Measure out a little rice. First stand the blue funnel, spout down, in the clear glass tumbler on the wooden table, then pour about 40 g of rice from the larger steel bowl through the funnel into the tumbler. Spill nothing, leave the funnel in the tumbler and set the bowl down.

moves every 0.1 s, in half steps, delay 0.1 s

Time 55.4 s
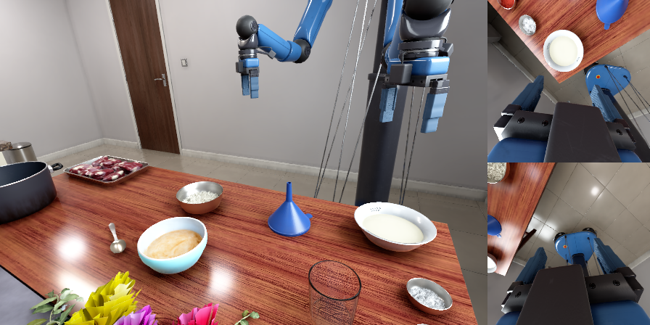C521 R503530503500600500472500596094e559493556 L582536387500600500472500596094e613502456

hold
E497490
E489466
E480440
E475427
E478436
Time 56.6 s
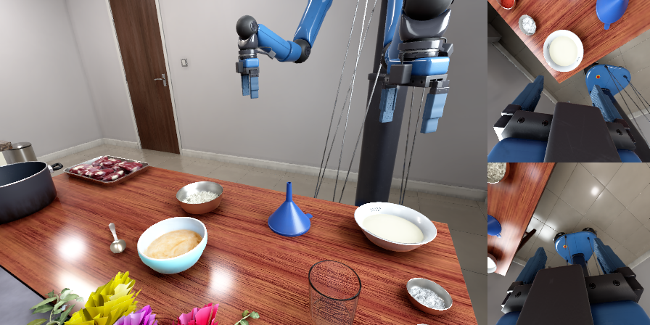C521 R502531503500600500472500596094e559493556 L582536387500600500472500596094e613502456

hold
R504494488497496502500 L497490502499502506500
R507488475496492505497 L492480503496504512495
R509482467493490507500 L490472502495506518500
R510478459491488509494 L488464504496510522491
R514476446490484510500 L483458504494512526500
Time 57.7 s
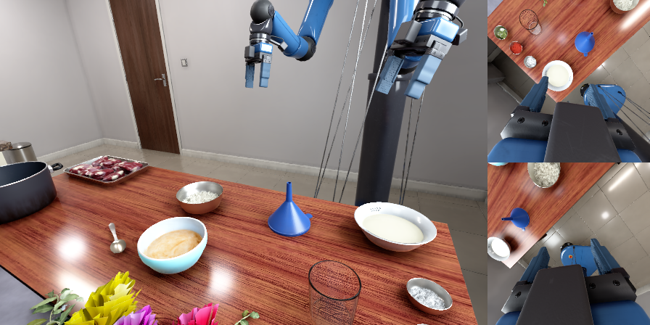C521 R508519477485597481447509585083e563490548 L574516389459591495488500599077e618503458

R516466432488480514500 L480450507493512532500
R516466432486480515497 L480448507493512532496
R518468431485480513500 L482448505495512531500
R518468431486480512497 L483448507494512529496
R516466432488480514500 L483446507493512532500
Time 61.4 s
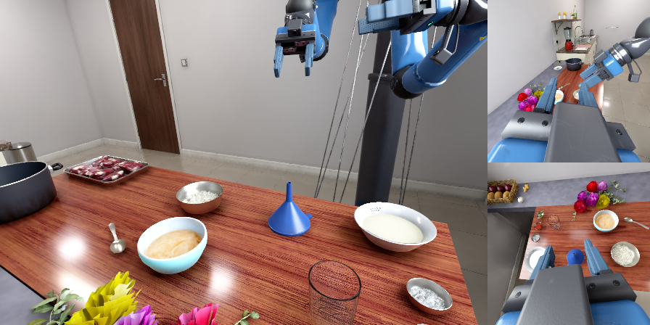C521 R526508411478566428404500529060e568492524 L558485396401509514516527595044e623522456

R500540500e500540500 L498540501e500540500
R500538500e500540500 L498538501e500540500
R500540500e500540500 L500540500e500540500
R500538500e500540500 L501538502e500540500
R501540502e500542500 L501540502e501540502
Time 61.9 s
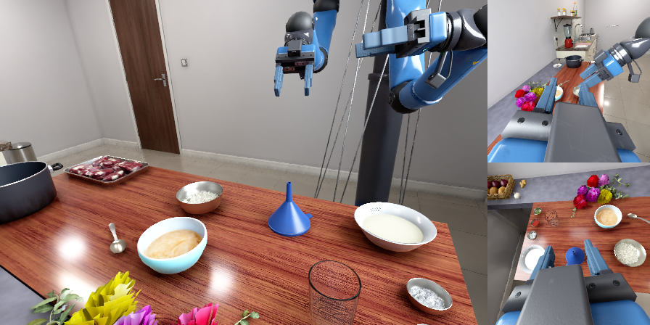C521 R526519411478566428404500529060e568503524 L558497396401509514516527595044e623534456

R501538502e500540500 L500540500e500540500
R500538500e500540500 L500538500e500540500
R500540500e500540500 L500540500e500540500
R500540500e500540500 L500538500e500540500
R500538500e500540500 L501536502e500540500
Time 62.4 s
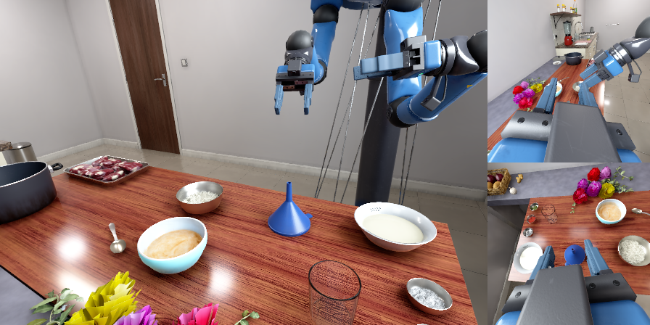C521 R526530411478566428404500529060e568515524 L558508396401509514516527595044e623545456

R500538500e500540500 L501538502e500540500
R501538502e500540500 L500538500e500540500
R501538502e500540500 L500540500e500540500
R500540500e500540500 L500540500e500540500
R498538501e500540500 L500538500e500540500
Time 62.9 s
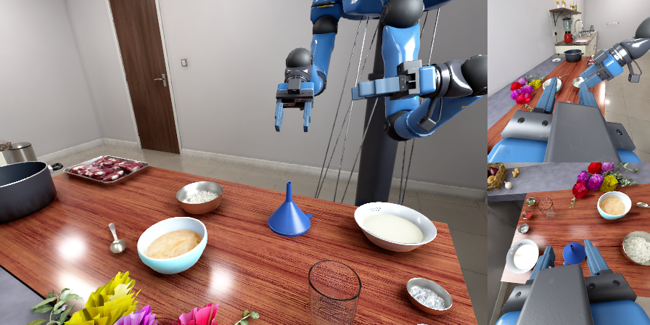C521 R526541411478566428404500529060e568526524 L558519396401509514516527595044e623556456

R498538501e500540500 L500540500e500540500
R500540500e500540500 L501538502e500540500
R500540500e500540500 L501538502e500540500
R500538500e500540500 L500538500e500540500
R501538502e500540500 L500540500e500540500
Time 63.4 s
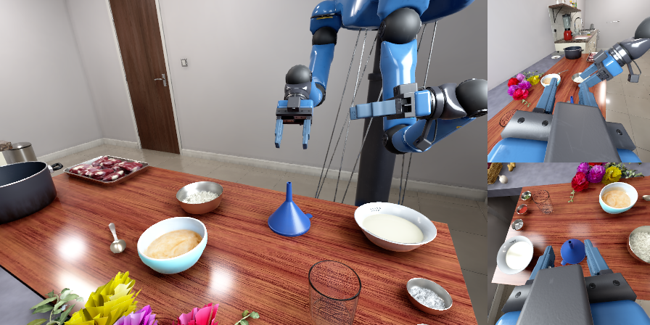C521 R526554411478566428404500529060e568539524 L558531397401509514516527595044e623570456

R501538502e500540500 L500538500e500540500
R500540500e500540500 L500538500e500540500
R500536500e500540500 L500536500e500540500
R500530500e499538498 L500532500e500538497
R500522500e499532498 L501524502e499534496
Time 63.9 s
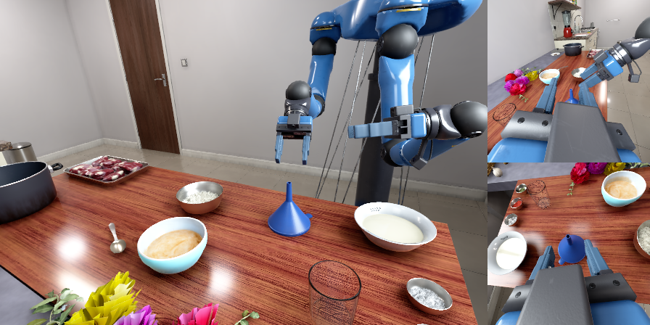C521 R526565411478566428404500529060e568550524 L558542396401509514516527595044e623581455

R500516500e499520498 L501516502e500522497
R500508500 Le500508500
L500502500
R501500502
hold
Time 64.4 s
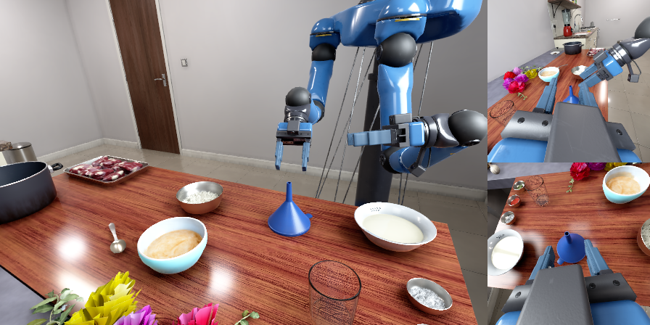C521 R526567411478566428404500529060e568553524 L558545396401509514516527595044e623583455

hold
R499510491
R497518482500500500493
R496522476
R493526473
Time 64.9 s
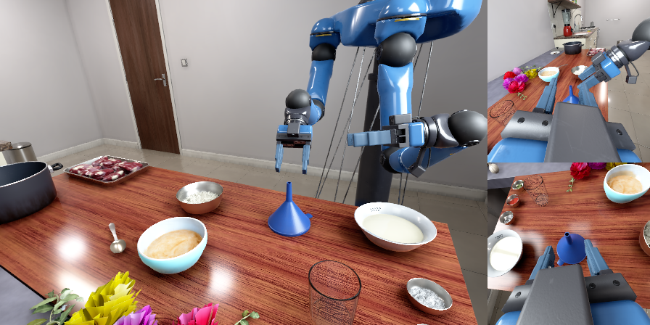C521 R525569409478566428404500529060e568552523 L558545396401509514516527595044e623583455

R494528470
R494530470
R493524473500500503493
R494520477
R496516483500500500493
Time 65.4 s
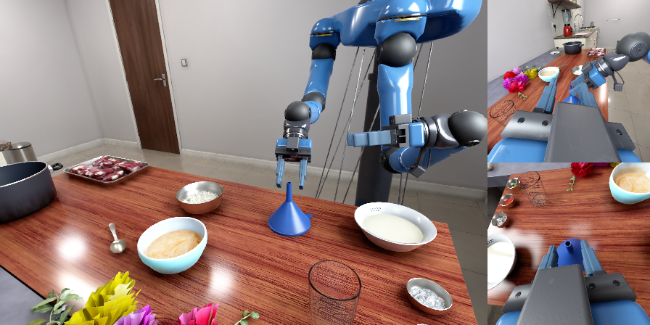C521 R523578401477566428404499529046e566541516 L558545396401509514516527595044e623583455

R496512488
hold
hold
hold
R500500500500500500493
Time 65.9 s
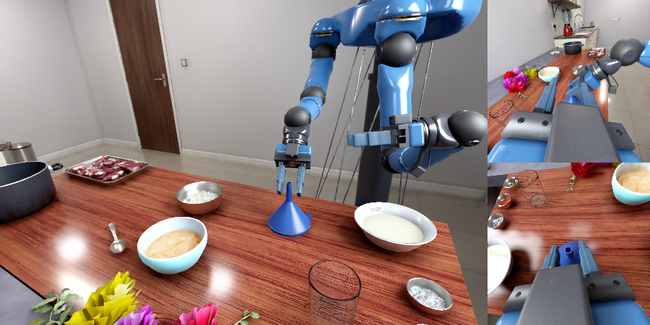C521 R523580398478566428404499529039e566537515 L558545396401509514516527595044e623583455

hold
R500500500500500500493
hold
R501498502500500500493
hold
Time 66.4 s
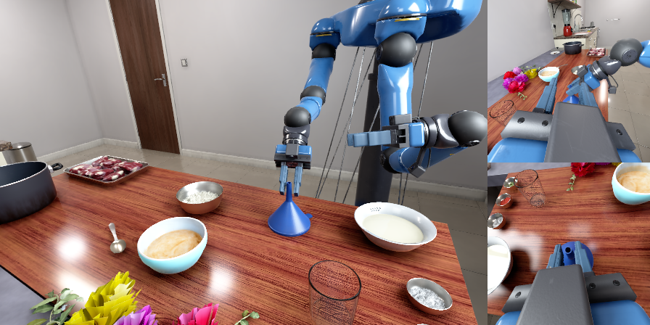C521 R523580398478566429404500529019e566537515 L558545396401509514516527595044e623583455

R500500500500500500493
hold
hold
hold
R501488502500500500494
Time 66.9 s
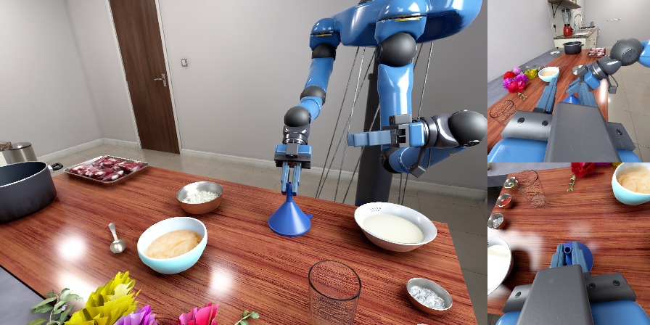C521 R523579398478566428404500529017e566537514 L558545396401509514516527595044e623583455

R501474502499500498500
R500464500499502496500
R500462500499502491500
R500462500497504485500
R500470500495506479500
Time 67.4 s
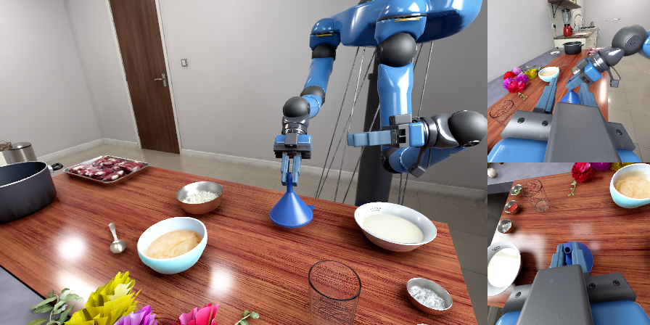C521 R523571398481567428405507531017e565536515 L558545396401509514516527595044e623583455

R500478500492508474500
R498484501492508471500
R500486500493508469500
R500486500493510469500
R500490500491510470500
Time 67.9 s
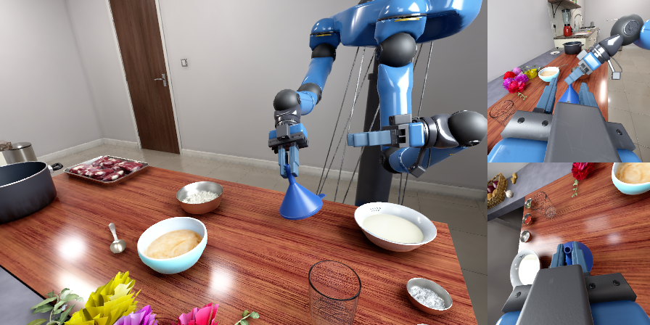C521 R523566398493565424414535538017e561534515 L558545396401509514516527595044e623583455

R500488500490510468500
R498488501491510467500
R498488501493508469500
R500486500491508470500
R500486500491510470500
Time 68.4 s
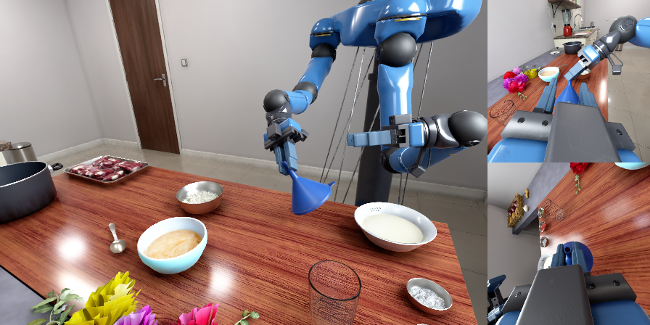C521 R522563398504559420431559540017e557533516 L558545396401509514516527595044e623583455

R498488501491510467500
R498486501491510467500 L500500500
R500484500493508469500
R500486500491508470500
R497486500491510470500 L501500502
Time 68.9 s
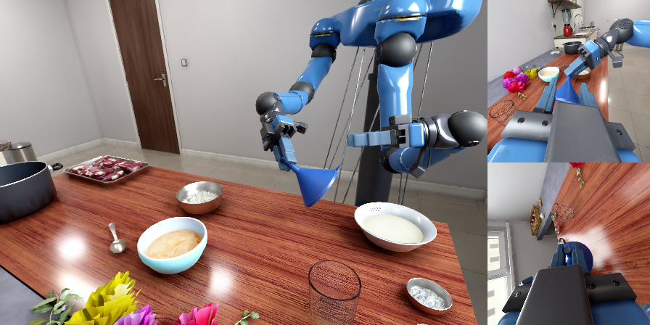C521 R522559398514549414459582540017e554533518 L558545396401509514516527595044e623583455

R497488500493510469500
R497486500491510467500
R498486501490510468500
R498486501491508470500
R498486501493508469500
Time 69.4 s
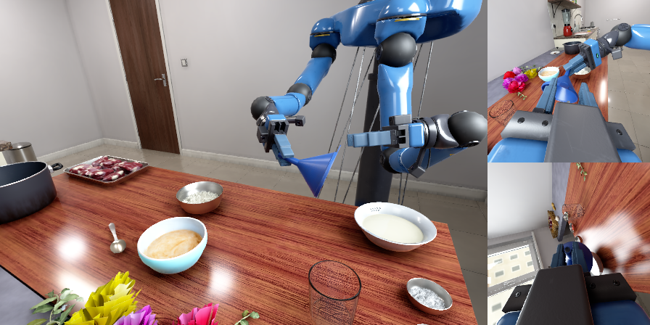C521 R521556398518538409487593536017e553534520 L558545396401509514516527595044e623584455

R496486501493510469500
R496486501493510469500 L500500500
R497484500491510470500
R497484500491508470500
R498488501492508471500
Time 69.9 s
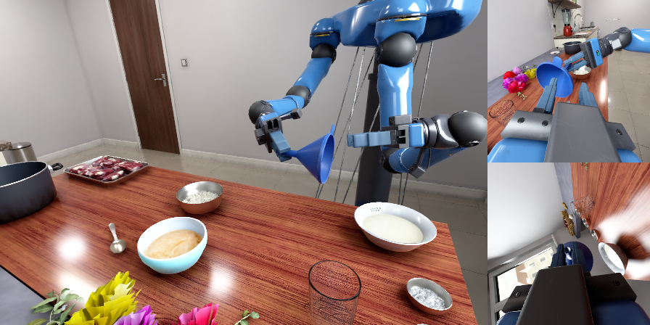C521 R520552398519525405518594528017e552537521 L558545396401509514516527595044e623584455

R497490502493508476500
R498490501493506480500
R498490501495504486500
R500496500499502491500
hold
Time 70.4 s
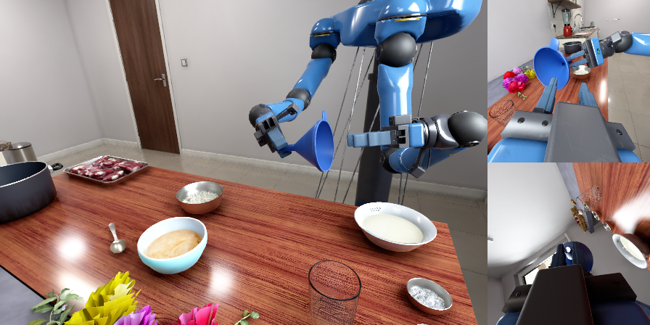C521 R520550398518516403538590522017e552539523 L558545396401509514516527595044e623584455

hold
hold
L487502502501502502497
L472504502501502502489
L463504504
L459504504501500502485
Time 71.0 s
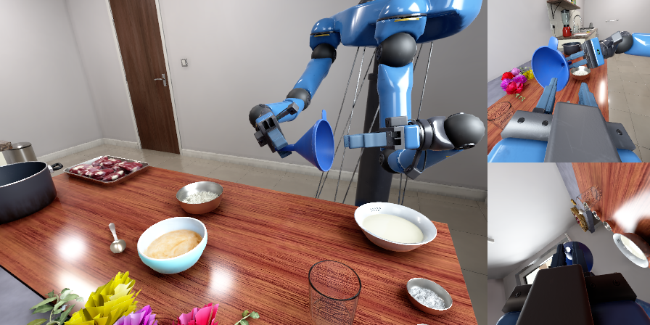C521 R520550398518516403539590522017e552539523 L554546397401509515517527595039e621584455

L459506504
L463504504
L471502504500502500500
L480500502
L490500502
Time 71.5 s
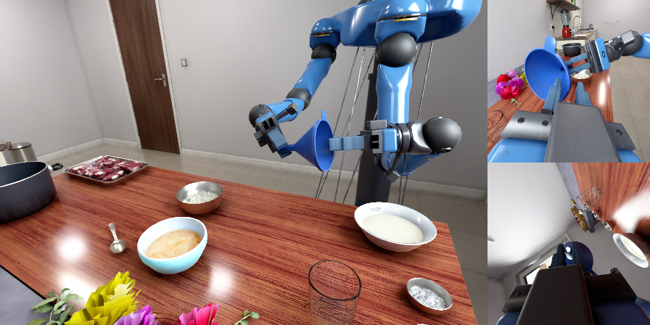C521 R520550398518516403539590522017e552539523 L544547398402508516518526595029e618583455

hold
hold
L500498500500500500471
hold
hold
hold
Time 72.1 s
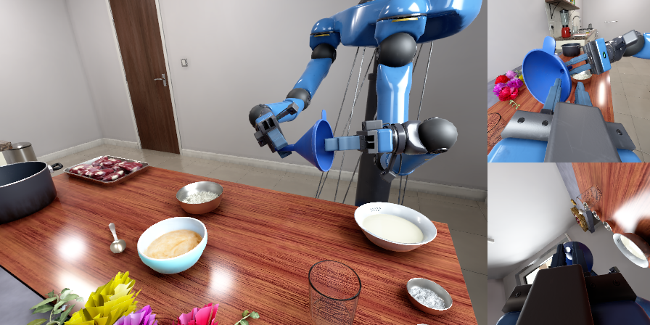C521 R520550398518516403539590522017e552539523 L543547398402508516518526595029e618583455

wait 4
R500498500498500501500
hold
hold
R501500502500500500526 L501500502
hold
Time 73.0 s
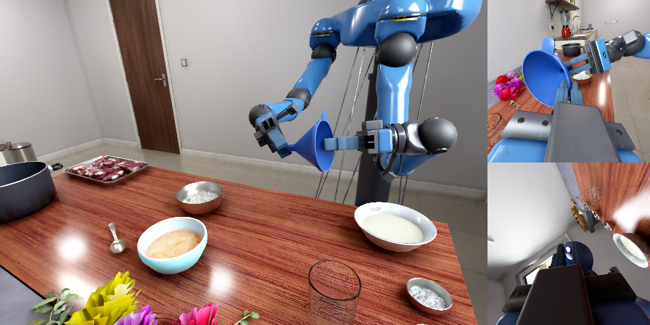C521 R520550398518516403538590522017e552539523 L543547398402508516517527595008e618583455

R500498500
hold
hold
hold
R500500503
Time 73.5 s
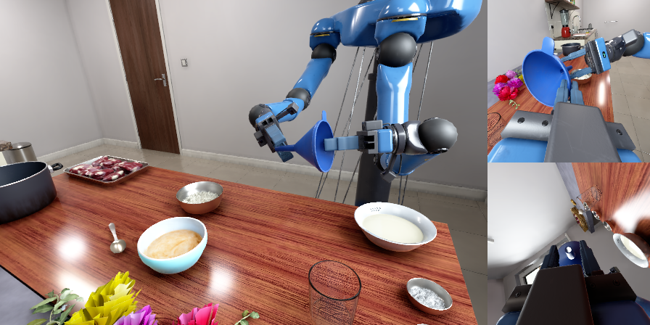C521 R520550398518516403539590522043e552539522 L543547398402508516518526595008e618583455

R497498517
R495498531 L502498499
R491502546498500501500 L501500494
R488506560 L502500489500498500500
R487518568496500501500 L503502483499498498500
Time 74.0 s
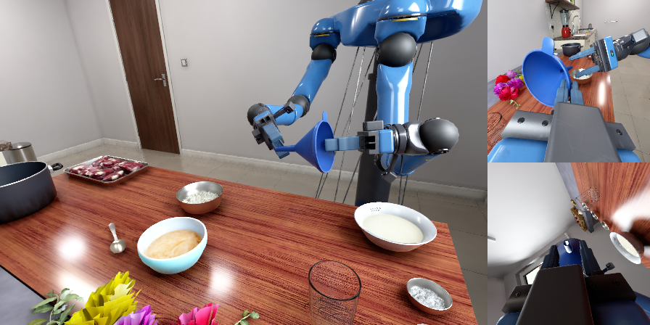C521 R518550406518516403538590522043e553547527 L543548397402508516518526595008e618583455

R486528574494498499500 L501502477499498496500
R485538579494496499500 L498504472498494490500
R483546580494498502503 L494504467497492485500
R482550579492498503500 L491502467495488479500
R482548576493498500500 L489502464494486475500
